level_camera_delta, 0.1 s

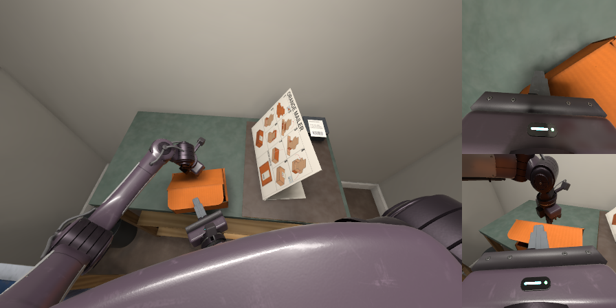R -112 576 196, -45 20 87, 89 0 46, 0. L -164 701 392, -4 96 28, 80 20 -57, 0. Base. Head -16 56. Camera 781, 0 83 56, 100 0 0

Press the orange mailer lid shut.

R498500502500500500501 L500500500 B500500500
